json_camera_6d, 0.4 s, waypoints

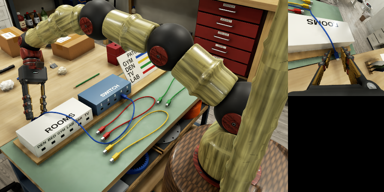R -400 65 929, 14 98 -13, -72 1 -69, 36. Base. Camera 670, 0 -80 -60
{"arm": {"position": [-0.400, 0.065, 0.929], "rotation": [0.680, -0.194, -0.707, -0.719, 0.009, -0.695], "gripper": 0.036}, "base": [0.000, 0.000, 0.000]}

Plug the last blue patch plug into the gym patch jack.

{"arm": {"position": [-0.398, 0.078, 0.927], "rotation": [0.675, -0.196, -0.711, -0.722, 0.020, -0.691], "gripper": 0.036}, "base": [0.000, 0.000, 0.000]}
